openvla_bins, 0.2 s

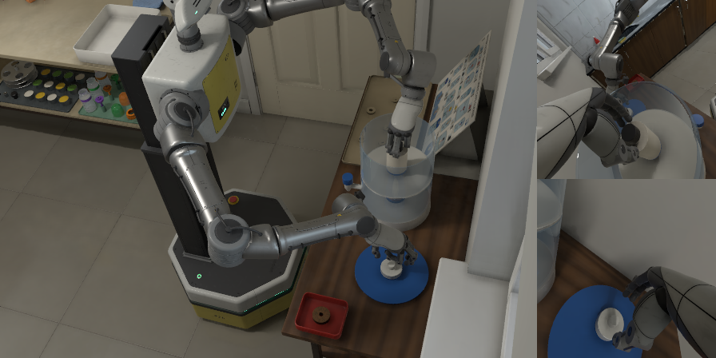R 347 215 1767, 15 63 76, 94 15 -31, 65, tips 12 10 134, 25 91 135, 7 92 136, -11 44 72. L 365 -98 1779, 13 62 78, 43 -74 52, 44, tips 14 -20 134, 26 -80 135, 7 -81 136, -11 -45 67. Base. Camera 2382, -13 -63 -76

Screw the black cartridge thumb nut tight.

128 128 128 128 128 128 161 128 128 128 128 128 128 128 128 128 128 128 128 128 128 128 119 85 76 108 128 127 128 128 128 128 128 128 128 128 128 129 128 128 128
